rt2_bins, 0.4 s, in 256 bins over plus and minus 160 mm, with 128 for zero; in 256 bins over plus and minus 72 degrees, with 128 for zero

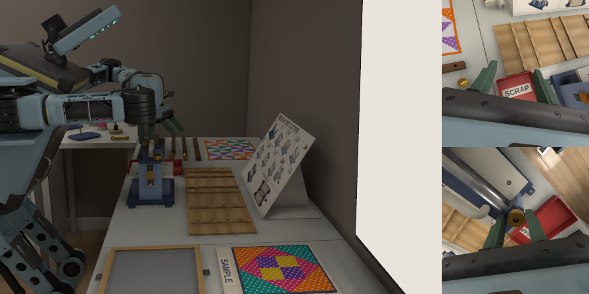R 395 64 172, -1 0 -100, -82 58 1, 35. L 512 242 169, 63 -31 -71, -44 -90 -1, 61. Base. Camera 491 -1409 554, 12 96 -26, 99 -12 2

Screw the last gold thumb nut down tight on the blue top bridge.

0 128 128 128 128 128 117 214 128 128 128 128 128 128 114 128 128 128
